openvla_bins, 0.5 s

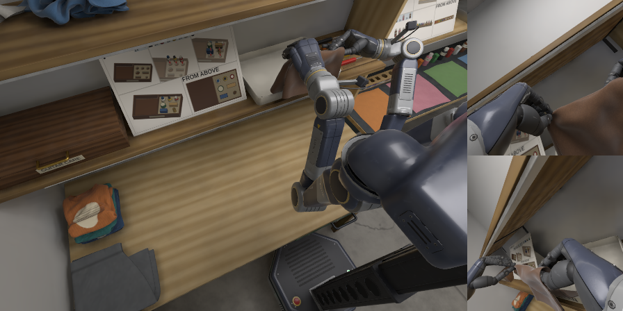R 319 -335 795, -88 47 -11, -48 -83 28, 0, tips 15 35 124, 21 48 125, 5 47 126, -12 47 121, -28 103 103. L 188 -297 735, -19 -33 92, 19 91 37, 0, tips 16 -38 122, 22 -48 125, 3 -46 125, -13 -47 122, -28 -49 109. Base. Camera 1063, -1 -55 -84

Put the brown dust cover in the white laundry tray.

122 124 148 129 130 123 1 128 128 128 128 128 128 128 128 128 128 128 128 128 128 128 124 131 151 107 134 125 0 128 128 128 128 128 128 128 128 128 128 128 128 128 128 128 128 128 128
